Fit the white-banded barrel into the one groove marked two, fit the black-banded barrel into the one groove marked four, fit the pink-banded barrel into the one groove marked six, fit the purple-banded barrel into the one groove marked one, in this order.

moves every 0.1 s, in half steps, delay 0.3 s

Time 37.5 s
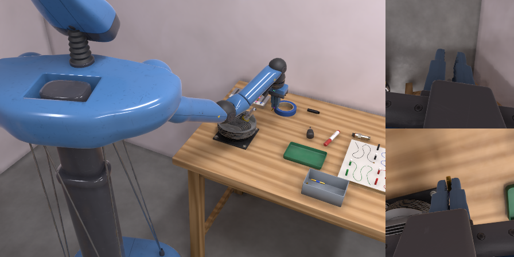C537 R593778653508598515583502444007e528746598 L400791691488591540558473577016e378781607

R498498500 B508508494
B511512491
B514515489
B517518487
B520521485
B522525482
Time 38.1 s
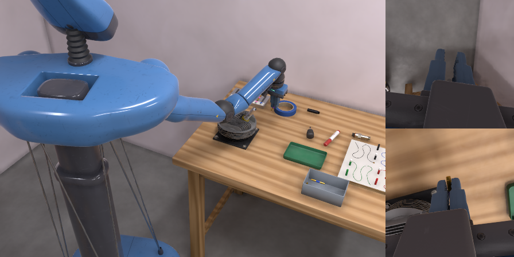C537 R592778653508598515582502443007e527746600 L400790694489591541559473576016e376781611

B525527480
B527529479
B530531478
B531534476
B533535474
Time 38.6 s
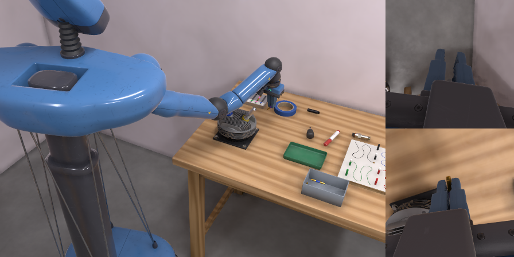C537 R589778655509598515578502438007e520746605 L399790708491591541564473572016e371781626

B534536473
B536538472
B537539472
B538539471
B537539471
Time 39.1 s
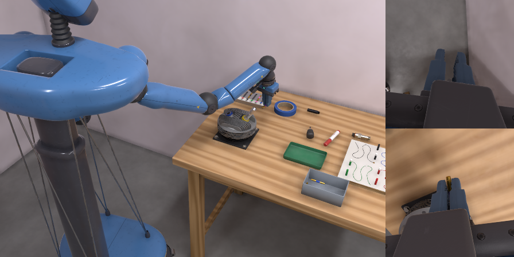C537 R584778658511598514572502431007e511746615 L400790728495591542570473566016e364781650

B537540471
B537540471
B537539471
B536538472
B535537474
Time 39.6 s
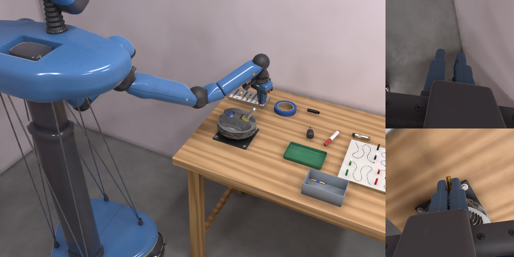C537 R579778663512598512564502423007e501746628 L404791753500591542577473558016e359781678

B534536474
B532534475
B530532477
B527529479
B525527480
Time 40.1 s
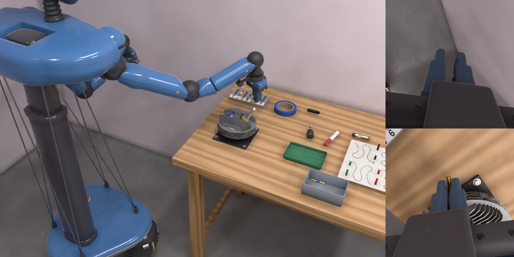C537 R574778667513598511555502417007e493746641 L409791775504591542583473549016e357781706

B523525481
B521522484
B518519486
B515516489
B511513491
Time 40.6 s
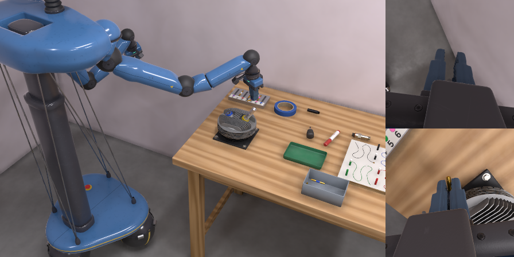C537 R571778671514598510548502412007e488746651 L416791792508591541587473542016e358781727

B508510493
B505506495
hold
hold
hold
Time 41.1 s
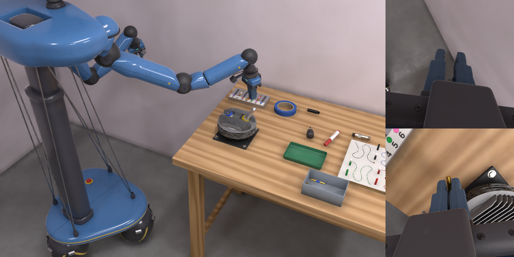C537 R569778673515598509545502411007e486746656 L419791800509591541588473539016e359781738

hold
hold
hold
R494500517500494500500
R488504536502488500500
